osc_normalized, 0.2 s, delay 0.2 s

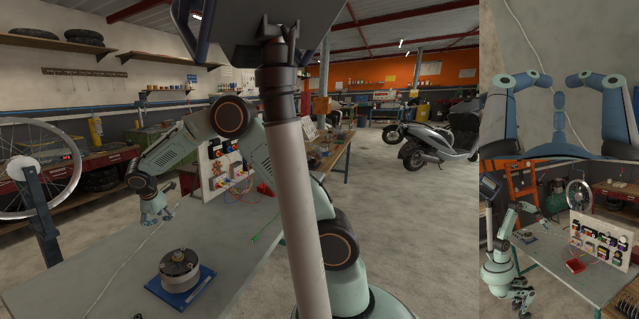R 541 135 896, 32 -32 -89, -78 44 -44, 22, tips 0 -19 133, 16 9 133, -16 10 132. Base. Camera -187 489 1333, 63 -72 -28, -76 -65 -5

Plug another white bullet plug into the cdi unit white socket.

[0.165, -0.247, -0.015, -0.029, -0.072, -0.196, 0.69, 0.000, 0.000, 0.000, 0.000, 0.000, 0.000, 0.000, 0.000, 0.000, 0.000, 0.000, 0.000]
